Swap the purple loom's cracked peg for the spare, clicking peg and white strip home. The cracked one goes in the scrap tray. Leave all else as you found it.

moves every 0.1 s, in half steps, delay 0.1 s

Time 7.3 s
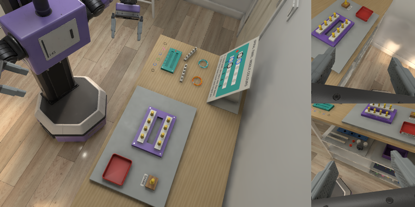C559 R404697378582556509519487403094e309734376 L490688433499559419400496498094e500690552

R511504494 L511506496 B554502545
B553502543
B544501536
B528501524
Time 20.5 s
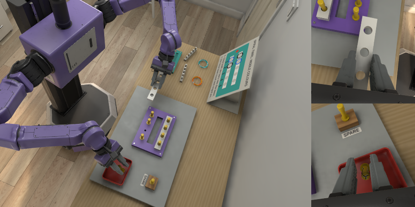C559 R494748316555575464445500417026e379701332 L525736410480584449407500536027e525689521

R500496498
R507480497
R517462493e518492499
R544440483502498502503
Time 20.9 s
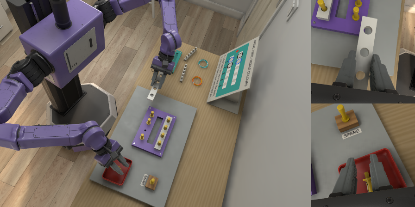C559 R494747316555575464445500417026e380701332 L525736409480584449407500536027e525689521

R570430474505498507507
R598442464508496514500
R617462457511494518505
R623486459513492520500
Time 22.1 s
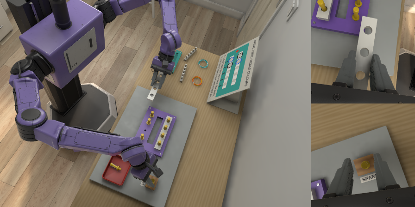C559 R524741305545586475450501414038e417695338 L525736410480584449407500536027e525689521

hold
R500512500500502502492
R500522500500502502488
R500532500
R500534500
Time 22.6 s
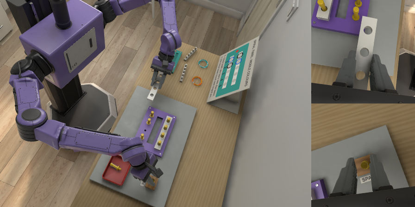C559 R524743305544586474449500414026e418695338 L525736410480584449407500536027e525689521

R500532500
R500526500
R500518500
hold
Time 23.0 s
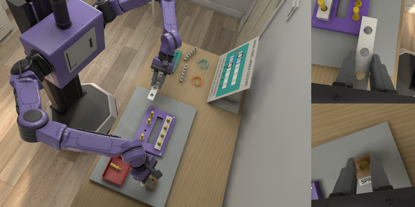C559 R524747305544586474449500414026e418696337 L525736410480584449407500536027e525689521

hold
R500502500500500500474
hold
hold
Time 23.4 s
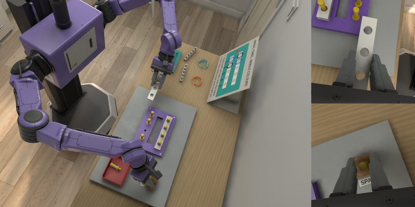C559 R524748305544586474449500414012e418697337 L525736410480584449407500536027e525689521

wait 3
R500488500
R500476500
R500452500
R499434504
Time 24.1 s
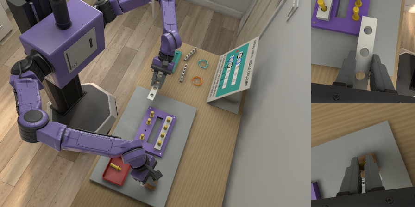C559 R524747305544586474449500414012e418696338 L525736409480584449407500536027e525689521

R496420522500498500500e493472507
R494418546500496500500e487470506
R490436581500492502500e477472502
R487460611500488502500e469470501
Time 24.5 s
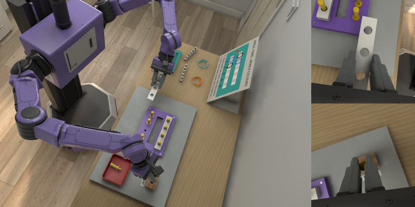C559 R524737307544586474450500414012e417692338 L525736410480584449407500536027e525689521

R483482631500486502500e467472500
R482494641500486500500e471474501
R481500645502486500500
R481500645502486500500
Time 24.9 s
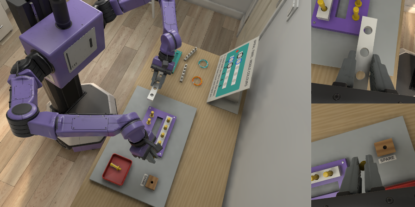C559 R522731325545586477455499411012e413688339 L525736410480584449407500536027e525689521

R480502647502486502500
R481504643502486502500
R482516629502488502500
R485532607502488500500e509492508
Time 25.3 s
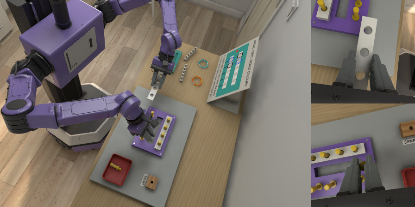C559 R518731350547586481462499407012e411682341 L525736410480584449407500536027e525689521

R489550573e510506500
R495562542e511518494
R497560518
R499552506
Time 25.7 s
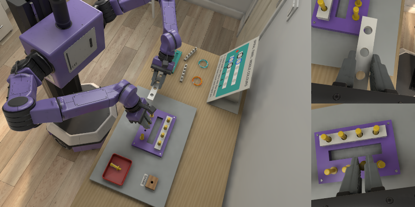C559 R517739361547586483466500406012e413684341 L525736410480584449407500536027e525689521

R498532502
R498518500
hold
hold
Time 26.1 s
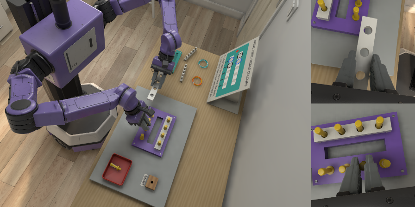C559 R517744362547586483466500406012e413685340 L525736410480584449407500536027e525689521

R500500500
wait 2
R500504500498500500500
R500510500
R500516500
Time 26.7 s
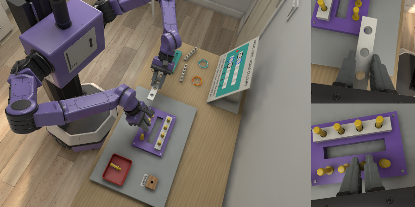C559 R517745361548586483467500406012e413685340 L525736410480584449407500536027e525689521

R500518500
R500518500
R500520500
R500522500
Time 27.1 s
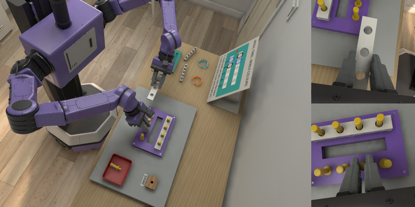C559 R517746362548586482467499406012e414685340 L525736410480584449407500536027e525689521

R500522500
hold
R500520498
hold
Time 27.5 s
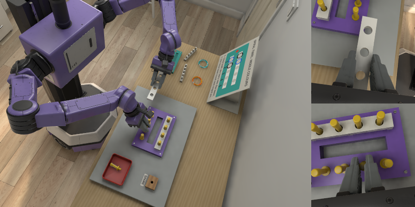C559 R517748362548586482466499406012e414686340 L525736410481584449407500536027e525689521

hold
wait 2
R500506500
R500502500
R500500500
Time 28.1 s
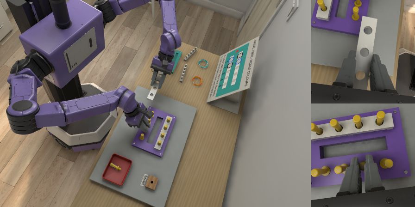C559 R517748362548586482467499406012e414686340 L525736410481584449407500536027e525689521

R500498500
hold
hold
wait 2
R498496500500500500514
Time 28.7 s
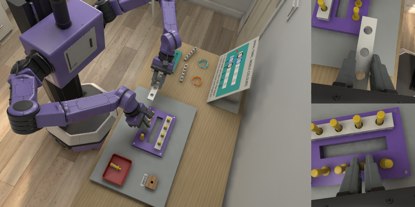C559 R517748362548586483467500406012e414686340 L525736410480584449407500536027e525689521

hold
hold
R500500500
R500498500
R500480500
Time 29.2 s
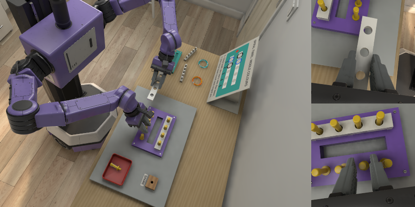C559 R517748361548586483467500406026e414686340 L525736410480584449407500536027e525689521

R500456498500500500506e491490503
R498430486e484486501
R498414467500500500522e478486500 L498498498
R496416432e469496493 L495498481
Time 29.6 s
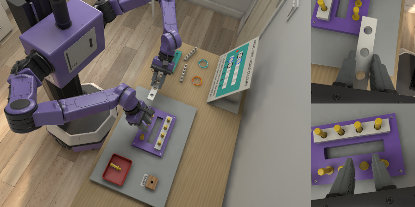C559 R516741361548586483467500406046e413684340 L525736410480584449407500536027e525689521

R493426399500500500519 L491500460
R490436372 L486500427
R488444358500500500517 L481500397e503480401
R489448356 L475498376
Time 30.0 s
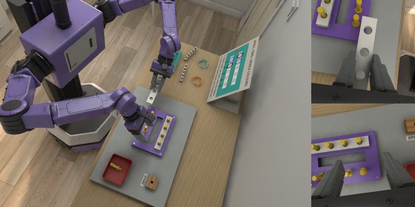C559 R516729346548586483467500406083e408684339 L524736403480584449407500536027e526688516

R490450362500500500508 L473498365
R490458383 L472498359
R493466410 L471498361
R495478444 L473504374
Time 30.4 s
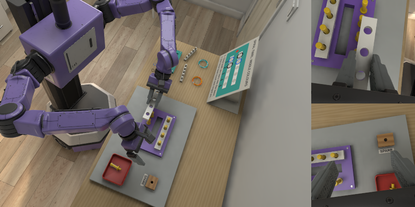C559 R514722325548586483467500406094e405686337 L520736383480584450407499536027e525686497

L478510395
L484522426
R500498498 L491530456
L496526479
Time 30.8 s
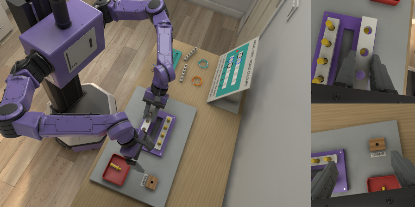C559 R514720320548586483467500406094e405686337 L517739366480584449407500536027e521689478

R500500500
hold
hold
hold
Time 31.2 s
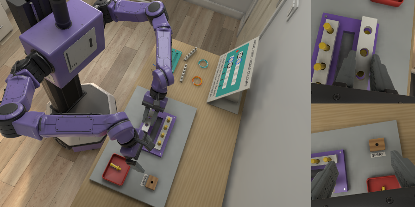C559 R514720320548586483467500406094e405686337 L516741365480584449407500536027e521690477

L500506500
L498514500
L498522500
L498528500
L500536500
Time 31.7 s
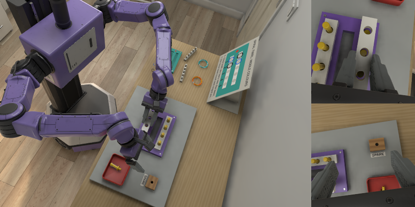C559 R514720320548586483467500406094e405686337 L516742365480584449407500536027e521690477

L500544500
L500544500
L500540500
L500532500
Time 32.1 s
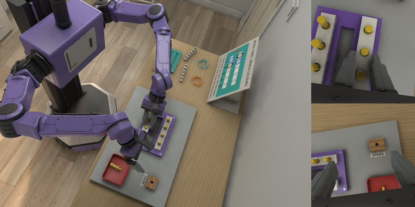C559 R514720320548586483467500406094e405686337 L516749365480584449407500536027e523694476

L500528500
L502524498
L502526498
hold
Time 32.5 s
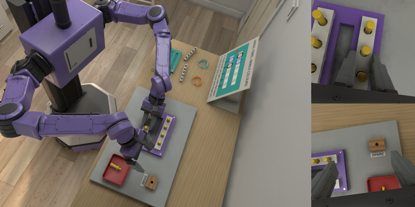C559 R513720320548586483467500406094e405686337 L516752365480584449407500536027e523695476

hold
L502524498
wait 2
L502516498
L502506500
L502502500
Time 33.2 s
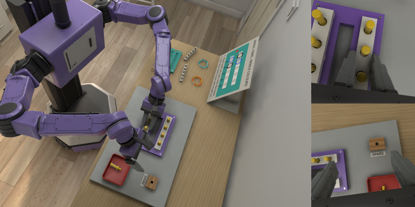C559 R513720320548586483467500406094e405686337 L516752365480583448407500536027e523695476

L502498500
L502496500
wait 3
L500500500500500500500
hold
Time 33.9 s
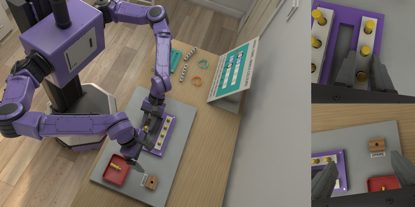C559 R514720320548586483467500406094e405686337 L516752365480583449407500536027e523695476

hold
hold
L500500500500500500521
hold
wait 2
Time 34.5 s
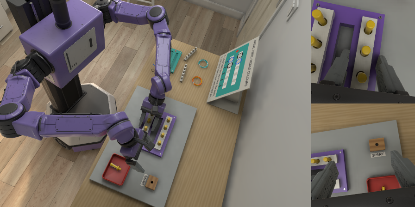C559 R514720320548586483467500406094e405686337 L516752365480583448407500536048e523695476

L500494502
L500476502
L500452500
L500424500
L498408510502500498507
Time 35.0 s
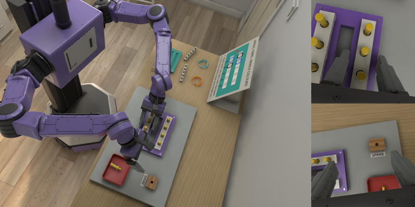C559 R514720320548586483467500406094e405686337 L516748365480583448407500536048e523694477

L496406532
L494414560502500500514
L492432590
L490448614500500502512
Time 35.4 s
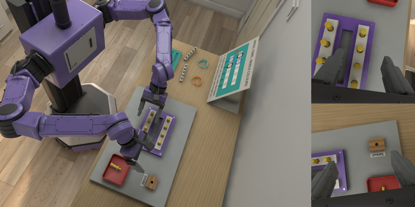C559 R513720320548586483467500406094e405686337 L516734370481584449407500536067e522687480

L488458626
L488464630500502500510
L486466626
L488470616502502500505
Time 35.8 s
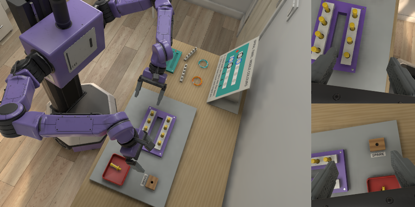C559 R514720320548586483467500406094e405686337 L514726391481583448407501536089e524683503

L490476594
L492484568
L495492540
hold
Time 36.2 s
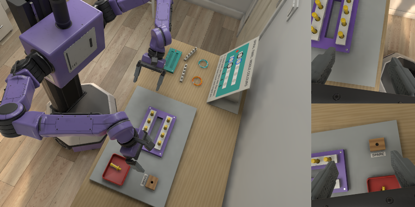C559 R514720320548586483467500406094e405686337 L513723403481584449407501536094e524683514

hold
hold
hold
hold
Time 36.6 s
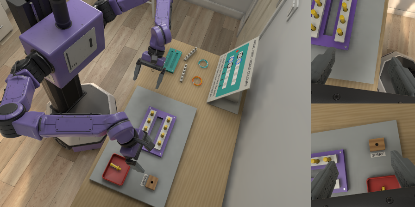C559 R514720320548586483467500406094e405686337 L512723404480584449407500536094e524683516

hold
hold
hold
hold
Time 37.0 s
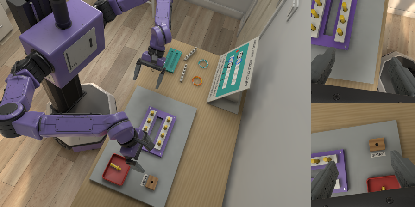C559 R514720320548586483467500406094e405686337 L512723404480584449407500536094e524683516

hold
hold
hold
hold
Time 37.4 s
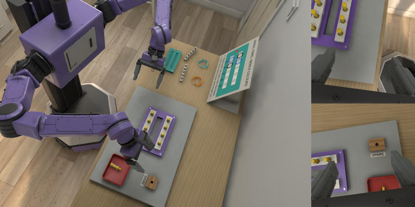C559 R514720320548586483467500406094e405686337 L512723404480584449407500536094e524683516

done
